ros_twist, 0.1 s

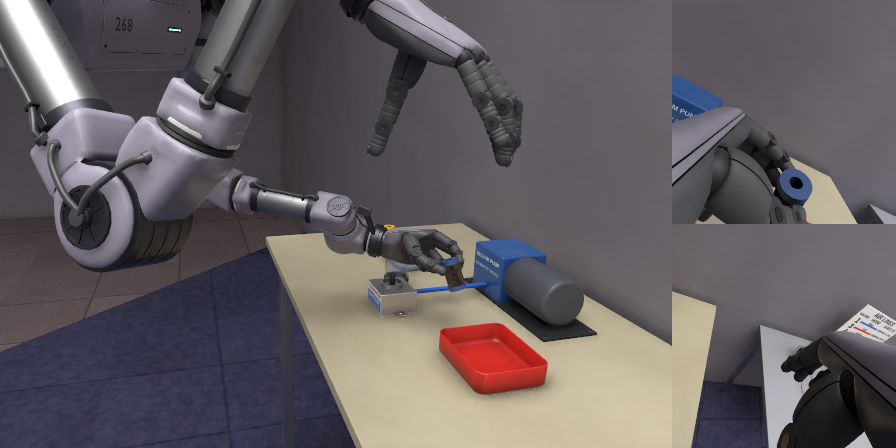R 505 -196 1279, 0 0 -100, 100 0 0, 96, tips 15 -12 123, 26 105 124, 5 106 125, -16 106 122, -40 102 103. L 501 245 1001, 73 -60 -31, -66 -73 -14, 25, tips 15 -25 124, 22 -65 125, 5 -65 125, -12 -43 56, -28 -40 51. Base. Camera 548 -719 1354, -25 93 -28, 96 27 1

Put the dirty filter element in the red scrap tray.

right_twist: {linear: {x: 0.000, y: 0.000, z: 0.000}, angular: {x: 0.00, y: 0.00, z: 0.00}}
right_gripper: {position: 0.096}
right_thumb: {thumb_x: 0.000, thumb_y: 0.000, thumb_z: 0.000}
right_index: {index_x: 0.000, index_y: 0.000, index_z: 0.000}
right_middle: {middle_x: 0.000, middle_y: 0.000, middle_z: 0.000}
right_ring: {ring_x: 0.000, ring_y: 0.000, ring_z: 0.000}
right_little: {little_x: 0.000, little_y: 0.000, little_z: 0.000}
left_twist: {linear: {x: 0.043, y: -0.035, z: -0.007}, angular: {x: -0.04, y: -0.12, z: 0.11}}
left_gripper: {position: 0.011}
left_thumb: {thumb_x: 0.000, thumb_y: 0.000, thumb_z: 0.000}
left_index: {index_x: 0.000, index_y: 0.000, index_z: 0.000}
left_middle: {middle_x: 0.000, middle_y: 0.000, middle_z: 0.000}
left_ring: {ring_x: 0.000, ring_y: 0.000, ring_z: 0.000}
left_little: {little_x: 0.000, little_y: 0.000, little_z: 0.000}
cmd_vel: {linear: {x: 0.000, y: 0.000}, angular: {z: 0.00}}
